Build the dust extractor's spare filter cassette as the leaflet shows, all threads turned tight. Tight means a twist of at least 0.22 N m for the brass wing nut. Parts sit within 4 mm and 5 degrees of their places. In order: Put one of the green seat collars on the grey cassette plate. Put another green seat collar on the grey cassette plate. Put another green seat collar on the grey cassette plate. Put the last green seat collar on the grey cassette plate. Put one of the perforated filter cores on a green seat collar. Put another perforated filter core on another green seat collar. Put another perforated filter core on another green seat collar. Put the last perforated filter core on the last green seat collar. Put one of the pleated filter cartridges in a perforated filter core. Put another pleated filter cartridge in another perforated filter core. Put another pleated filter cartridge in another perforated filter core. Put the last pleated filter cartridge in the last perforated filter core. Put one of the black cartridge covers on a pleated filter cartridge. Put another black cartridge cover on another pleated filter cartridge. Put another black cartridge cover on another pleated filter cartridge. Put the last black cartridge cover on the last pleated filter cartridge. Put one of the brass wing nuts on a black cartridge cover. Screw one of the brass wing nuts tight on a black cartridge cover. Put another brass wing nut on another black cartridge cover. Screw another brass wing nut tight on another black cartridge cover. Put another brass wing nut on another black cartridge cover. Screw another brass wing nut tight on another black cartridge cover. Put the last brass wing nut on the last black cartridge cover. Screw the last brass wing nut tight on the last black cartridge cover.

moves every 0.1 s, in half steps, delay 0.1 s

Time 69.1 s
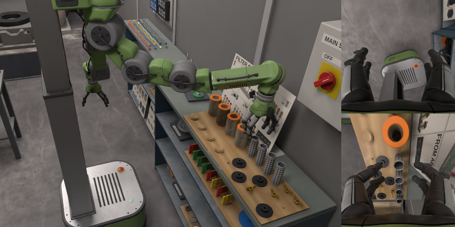C534 R583680480500600500594500535068t518458647i518542646m482542647r482459646e508628492 L383762652500600500600500498126t518574647i518426647m482426647r482574647e409671585

hold
hold
Rt500501500i500499500m500499500r500501500
R498496500t500507500i500493500m500493500r500507500
Rt500512500i500488500m500488500r500512500
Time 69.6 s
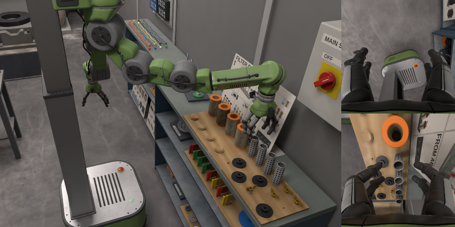C534 R583680479500600500594500535065t518460647i518541646m482540647r482460646e508628492 L383762652500600500600500498126t518574647i518426647m482426647r482574647e409671585

R498500500t500512500i500488500m500488500r500512500
R498514504t500512500i500488500m500488500r500512500
R498526506t500501500i500496500m500496500r500503500
R498536506t500505499i500493499m500493499r500506499
R498540502t500503500i500498500m500498500r500502500
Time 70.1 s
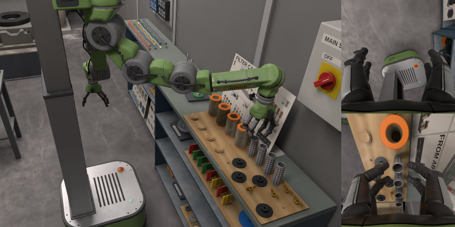C534 R583685480500600500594500535038t518473646i518527646m482526647r482473646e508630493 L383762652500600500600500498126t518574647i518426647m482426647r482574647e409671585

R498534500t500505500i500495500m500496500r500504500
R498522500t500501500i500498500m500498500r500502500
Rt500504499i500492498m500491498r500508498
Rt500501500i500499500m500499500r500500501
R498498500t500504499i500496499m500495499r500504499
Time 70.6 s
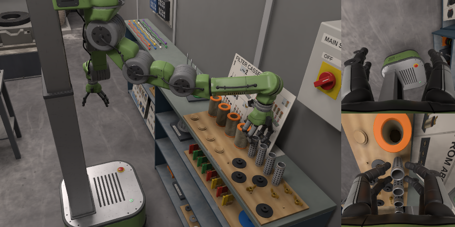C534 R583690480500600500594500535025t518479646i518520645m482519646r482480645e507632493 L383762652500600500600500498126t518574647i518426647m482426647r482574647e409671585

Rt500499501i500502501m500503501r500498501
Rt500501501i500499501m500499501r500502501
Rt500506501i500494501m500497501r500506501
Rt500510500i500490500r500510500
Rt500506500i500495500m500494500r500506500
Rt500504500i500495500m500494500r500505500
